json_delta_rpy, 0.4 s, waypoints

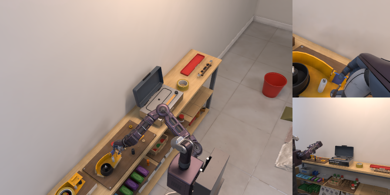R 515 64 895, 5 32 -95, 99 -12 2, 13, tips 12 21 104, 13 58 105, 6 36 62, -8 34 56, -18 33 50. Base. Camera -229 707 2390, 41 -56 -72, -82 -57 -3

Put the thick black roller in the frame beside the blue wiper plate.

{"arm": {"position": {"x": -57.9, "y": -101.4, "z": -23.3}, "rotation": {"roll": 12.8, "pitch": -0.7, "yaw": -2.0}, "grip": 0.17, "thumb": {"thumb_x": -0.2, "thumb_y": -0.2, "thumb_z": 0.0}, "index": {"index_x": -0.1, "index_y": -0.2, "index_z": -0.1}, "middle": {"middle_x": 0.0, "middle_y": 0.0, "middle_z": -0.2}, "ring": {"ring_x": 0.0, "ring_y": 0.0, "ring_z": 0.1}, "little": {"little_x": 0.5, "little_y": -0.2, "little_z": -0.6}}, "base": {"forward": 0.1, "left": 0.0, "turn_left": 0.0}}
